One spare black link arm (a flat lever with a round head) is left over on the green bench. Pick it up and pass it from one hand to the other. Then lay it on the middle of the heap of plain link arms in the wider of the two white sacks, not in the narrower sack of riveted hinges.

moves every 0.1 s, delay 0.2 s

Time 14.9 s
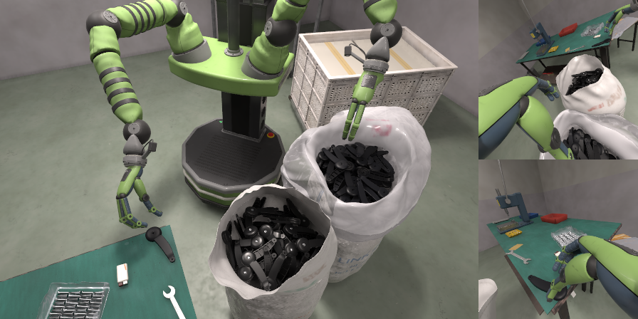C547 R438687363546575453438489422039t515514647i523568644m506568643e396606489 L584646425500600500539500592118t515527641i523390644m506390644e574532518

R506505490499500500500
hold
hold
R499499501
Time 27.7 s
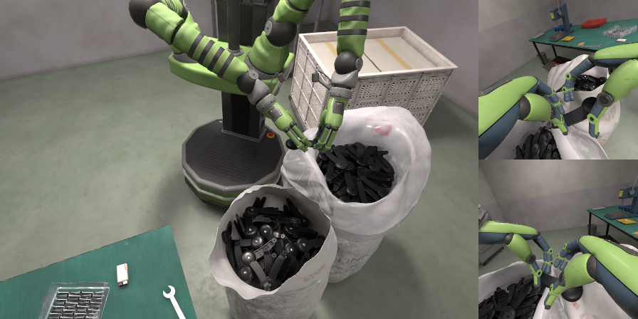C547 R551664427565576500515487402060t515503646i523578644m506579644e430587488 L563668426478598503505498600020t515475647i523440643m506440643e577536504

R474464508e481464518 L521504506500506501500
R462464512e471462521 L535507509500511501500
R452467515 L549510512501516501500
R446470518 L559512515501520501500
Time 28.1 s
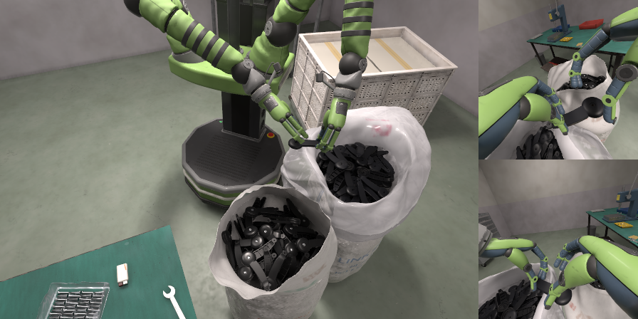C547 R544654429565576500515487402060t515503646i523578644m506579644e424577492 L568669427478597504511499599020t515474647i523440643m506440643e578537503

R442473519 L565514517502522501500
R440475519e453470533 L566514519502524501500
R443476519 L566515519502525501500
R448478518 L564517518502525501500
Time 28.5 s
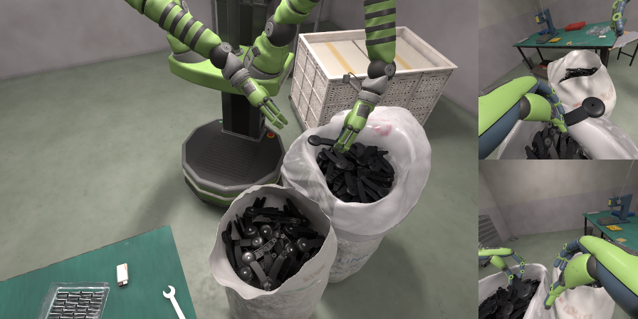C547 R526645434565576499514487402060t515503646i523578644m506579644e408568501 L588674432478597510534498594020t515474647i523440643m506440643e584543497

R457482515 L562522517502525501500
R469487511 L558530515502525502500
R481492507 L551541513502525502500
L542552511502524502500
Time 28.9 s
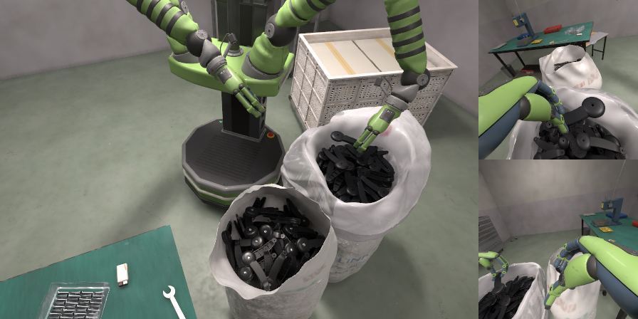C547 R510639439565576500515487402060t515503646i523578644m506579644e397561511 L611682438481596519562497579020t515474647i523440643m506440643e594554488

L530559508501522501500
L519562506501519501500
L509559504500514500500
L504552502500508500500
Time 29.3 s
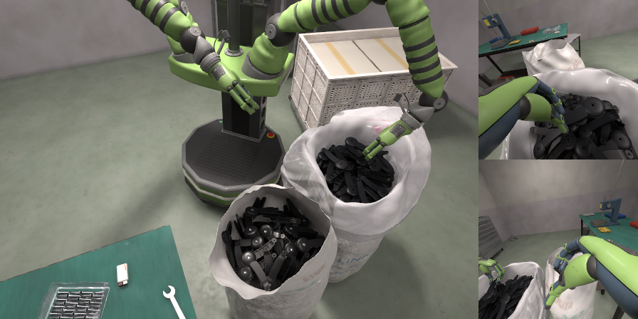C547 R509638440565576500515487402060t515503646i523578644m506579644e396560513 L620698440484596524577497563020t515474647i523440643m506440643e604573477

L501541501
L500530501
L499521500
L499516501
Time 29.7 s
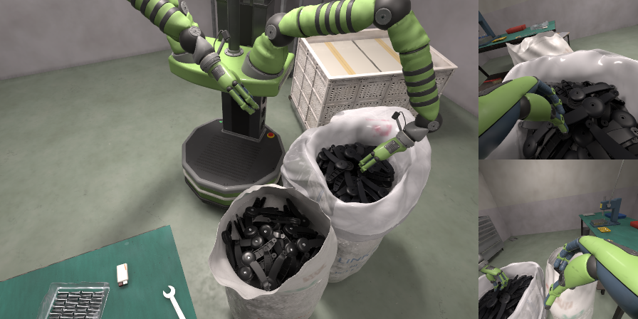C547 R509638440565576500515487402060t515503646i523578644m506579644e396560513 L622714440485596526582497558020t515474647i523440643m506440643e608585473

L499511501
L500508501
hold
L500501501
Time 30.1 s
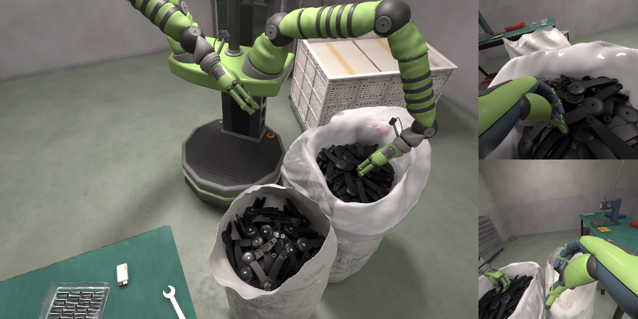C547 R509638440565576500515487402060t515503646i523578644m506579644e396560513 L621718440485596526582497558020t515475647i523440643m506440643e609589472

hold
hold
Lt501491500i500505498m500504499
Lt500499500i500501500m500501500
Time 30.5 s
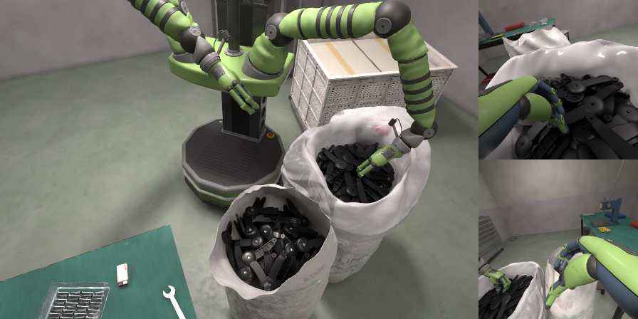C547 R509638440565576500515487402060t515503646i523578644m506579644e396560513 L621719440485596525582497558020t515475647i523440643m506440643e609589472

Lt500501500i500499500m500499500
Lt500501500i499499500m500498500
Lt500502500i500498500m500498500
Lt500503500i500498500m500497500
